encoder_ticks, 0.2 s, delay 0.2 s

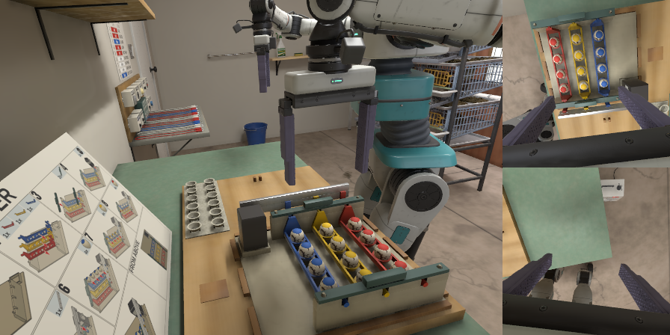R joints 95 28 -79 101 -83 102 -106, 430 -95 247, 0 0 -100, 0 -100 0, 128. L joints 110 108 -99 117 -91 102 -60, 272 513 184, 0 0 -100, 94 35 0, 120. Torso joints 386. Base. Camera 323 987 396, 15 -91 -39, -99 -13 -7
3128,2370,1151,3199,1104,3213,843,128,3295,3274,926,3379,1018,3205,1365,120,386,0,0,2048

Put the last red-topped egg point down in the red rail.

done
